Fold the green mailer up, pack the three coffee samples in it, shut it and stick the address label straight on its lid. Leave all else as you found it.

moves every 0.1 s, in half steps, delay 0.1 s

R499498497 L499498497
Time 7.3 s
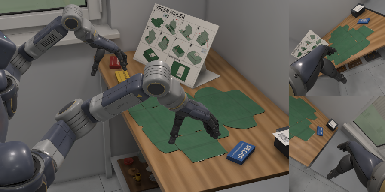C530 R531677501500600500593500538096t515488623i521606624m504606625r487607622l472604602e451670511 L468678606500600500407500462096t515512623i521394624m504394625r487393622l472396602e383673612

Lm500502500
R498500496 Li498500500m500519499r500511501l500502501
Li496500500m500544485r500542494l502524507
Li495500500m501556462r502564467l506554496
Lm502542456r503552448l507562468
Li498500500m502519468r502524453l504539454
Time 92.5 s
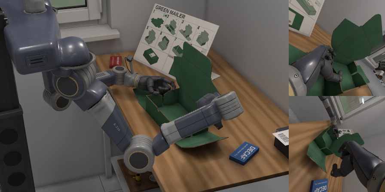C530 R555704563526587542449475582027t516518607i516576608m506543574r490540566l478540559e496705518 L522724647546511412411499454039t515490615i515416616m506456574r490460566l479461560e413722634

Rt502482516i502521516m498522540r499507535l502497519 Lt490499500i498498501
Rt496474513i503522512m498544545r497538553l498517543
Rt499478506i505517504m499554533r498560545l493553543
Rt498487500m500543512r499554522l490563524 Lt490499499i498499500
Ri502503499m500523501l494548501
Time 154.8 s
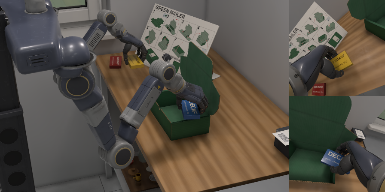C530 R540711599497594534600500510052t515512624i521580625m504580626r488580622l473579609e476718537 L490713696500600500404500471052t515488624i521421625m504421625r488421621l472425609e420715659

R467508597502474501500 L523496472
R469518584502478501500 L520496475500498500500
R475534566500484500500e504496508 L515496479
R485560541501490498500 L508498486500498500500
R492582519503494500500 L504498491
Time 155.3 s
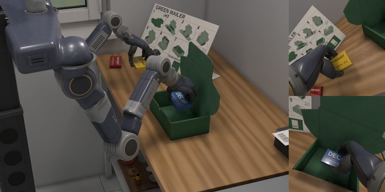C530 R532718622490594532595500530052t515512624i521580625m504580626r488580622l473579609e480715543 L496712690500600500405500469052t515488624i521421625m504421625r488421621l472425609e422715658

R495586504
R500576497
R500560497
R500542497t500520497i499489499m500494499l500499500
R500522497t500507500i500496500m500498500r500499500
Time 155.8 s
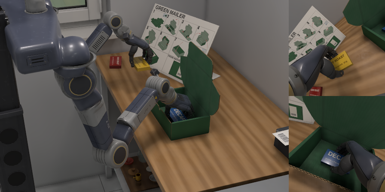C530 R532738624490594533595499532052t515512624i521580625m504580626r488579621l473579609e470719538 L496712690500600500405500469052t515488624i521421625m504421625r488421621l472425609e422715658

Rt500499500i500501500m500501500r500502501l500501500
Rt500498500i500502500m500502500r499504501l500502500
Rt500498500i500504500m500504500r499505501l500504500
Rt500497500i500505500m500505500r499507501l500505500 Lt499472495r500503500
Rt500493500i500507500m500508500r499510501l500508500
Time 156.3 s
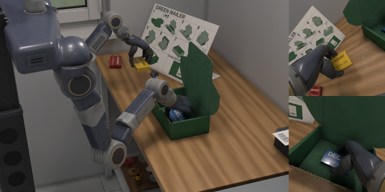C530 R532738624491594533595498531059t515508624i521583625m504582626r488579621l473582609e470719538 L496712690500600500405500469052t515488624i521421625m504421625r488421621l472425609e422715658

Rt500495500r499512500
Rt500497500r499514500
Rr498515500l500503499
Rt500501500i500501500r498514500
Rr498512500
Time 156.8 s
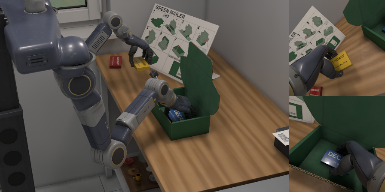C530 R532738624491594533595498531070t515503624i521589625m504589626r488588621l473590609e470719538 L496712690500600500405500469052t513488624i521421625m504420625r487420622l472425609e422715658

Rr497510500
hold
Rm501501500r498504501
R500500497r498503501 Lt502473495m500508499
R500462497r498502501
R500418497r498500501
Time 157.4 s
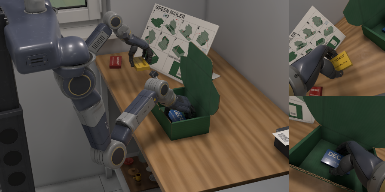C530 R532738624490594532595499531070t515504624i521589625m504590626r487597622l473592608e471719538 L496712690500600500405500469052t514488624i521421625m504420625r487420622l472425609e423715658

R499394492m499500500r501494500 L502498494
R500398483503500502500t500504500i500496500m499496500r502497500l500496501 L505498486
R505416462512500504500t500505500i500495500m500495500r502490500l500495501 L514498471
R510436438520500507500i500495500m500495500r501489500l500495500 L527498453
R513454413526498509500t500504500i500495500m500495500r500489500l499500499 L538496436
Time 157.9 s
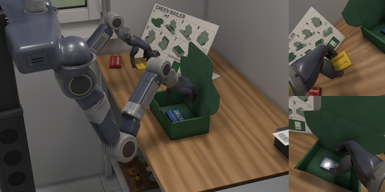C530 R533713618488592539595499531063t515508624i521585625m504586626r488590622l473585610e478717540 L499712686500600500405500469052t514488624i521421625m504420625r487420622l472425609e424715657

R516466398529498511500t500504500i500496500m500495500r500496500l499502499 L546496425
R519474398531500512500t500504500i500497500r500497500l499503498 L551498419
R520478406529500511500t500504500i500498500m500499500l499500498 L551498416
R524484419526500509500t500511499i500493499m500497499 L546498412
R527490431523500506500t500502500i500498500m500499500l499500498 L544500408
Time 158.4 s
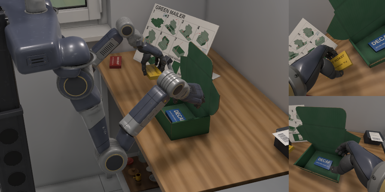C530 R537704596480578560595500531053t515513624i521581625m504581626r488581622l473583611e471719533 L511712667500600500405500469052t514488624i521421625m504420625r487420622l472425609e430714655

R530494441520500507500t500498500i500501500 L544500404e539488494
R532496449518500506500m500501500 L543500403
R532498452518500506500 L543500403
R531498451517500507500 L543500403
R529496452515500506500 L540504406
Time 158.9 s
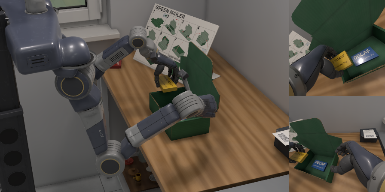C530 R546702579476562575595500531051t515513624i521580625m504580625r488581622l473583609e473719530 L525712638500600500405500468052t514488624i521421625m504420625r487420622l472425609e444709650

R528496458515500503500e519492484 L537512414
R519498470512500504500 L525538437
R510498483 L513566465
R502498494502500501500 L504578488
L498574499
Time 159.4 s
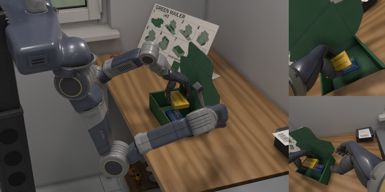C530 R552702570473553580595500531052t515513624i521580625m504580625r488581622l473583609e476718527 L533721621500600500405500468052t514488624i521421625m504420625r487420622l472425609e447709645

L497560500
L497542500t501480498i500511499m501506499r500503500
L497522500t500493500i500504500m500502500r500501500
Lt500501500i500499500m500499500r500499500l500499500
Lt500502500i500498500m500498500r500498500l500497500
